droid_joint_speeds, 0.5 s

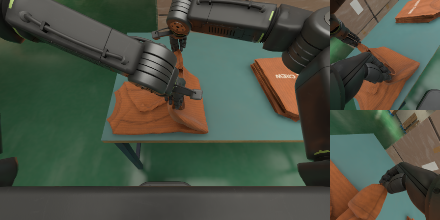R joints 98 21 -97 86 62 -73 61, 615 -42 191, 1 -14 -99, 99 14 -1, 0, tips 12 46 98, 19 45 105, 2 49 106, -11 41 103, -23 43 92. L joints 115 21 -107 131 72 -63 100, 365 -39 191, -17 -9 -98, -93 34 14, 0, tips 13 -32 106, 18 -44 106, 5 -42 106, -11 -39 102, -24 -40 92. Torso joints 691. Base. Head 0 58. Camera 123 0 546, 53 0 -85, 0 -100 0

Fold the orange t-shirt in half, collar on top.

[0.00, 0.00, 0.00, 0.00, 0.00, 0.00, 0.00, 1.00, 0.000, 0.000, 0.000, 0.000, 0.000, 0.000, 0.000, 0.000, 0.000, 0.000, 0.000, 0.000, 0.000, 0.000, 0.000, 0.00, 0.00, 0.00, 0.00, 0.00, 0.00, 0.00, 1.00, 0.000, 0.000, 0.000, 0.000, 0.000, 0.000, 0.000, 0.000, 0.000, 0.000, 0.000, 0.000, 0.000, 0.000, 0.000, 0.000, -0.002, 0.068, 0.000, 0.00, 0.00]
